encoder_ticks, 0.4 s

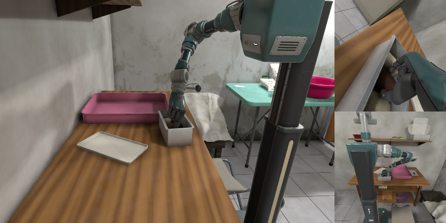R joints 60 66 -111 119 63 -18 -43, 338 -125 59, 28 3 -96, -8 100 0, 30, tips 15 16 124, 15 77 125, 6 44 66, -10 42 58, -22 41 53. Torso joints 821. Base. Camera 474 762 476, -11 -92 -37, -99 10 3
2725,2794,789,3401,2767,1845,1555,30,15,16,124,15,77,125,6,44,66,-10,42,58,-22,41,53,821,0,0,2048

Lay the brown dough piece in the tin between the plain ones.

2727,2795,788,3401,2770,1845,1552,36,15,12,124,15,80,125,6,44,73,-10,41,64,-21,38,57,821,0,0,2048
